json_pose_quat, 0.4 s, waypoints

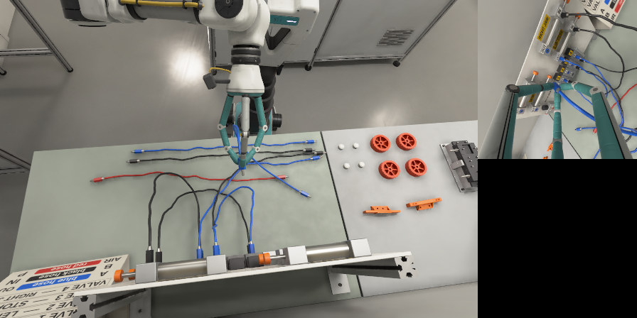R 581 -98 365, 77 5 -63, -63 -3 -78, 8, tips 0 -14 198, 8 6 198, -6 4 197. Base. Camera 797 -125 904, -38 3 -93, -6 100 6
{"arm": {"position": [0.581, -0.098, 0.365], "rotation": [0.316, -0.656, 0.620, -0.292], "gripper": 0.008, "thumb": [0.000, -0.014, 0.198], "index": [0.008, 0.006, 0.198], "middle": [-0.006, 0.004, 0.197]}, "base": [0.000, 0.000, 0.000]}

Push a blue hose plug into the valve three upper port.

{"arm": {"position": [0.593, -0.177, 0.274], "rotation": [0.311, -0.657, 0.623, -0.290], "gripper": 0.054, "thumb": [-0.001, 0.008, 0.189], "index": [-0.044, -0.013, 0.164], "middle": [0.044, -0.017, 0.162]}, "base": [0.000, 0.001, 0.001]}
